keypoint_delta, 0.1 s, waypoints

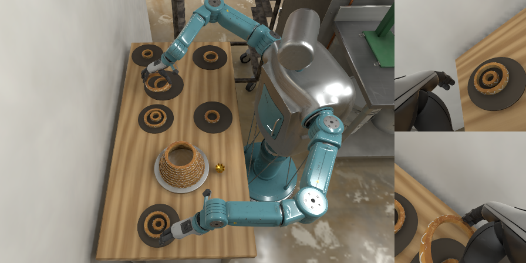R -192 987 919, -3 100 0, -100 -3 9, 96, tips 15 -17 121, 21 108 123, 5 110 124. L -43 1003 213, 1 100 0, 96 -1 29, 96, tips 15 30 112, 21 -123 113, 4 -124 114. Base. Camera 1976, 0 84 54, 100 -1 0

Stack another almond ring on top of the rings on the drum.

R531481401501500512500499483t499511503i500491503m500495501 L500500500t500500500i500500500m500500500
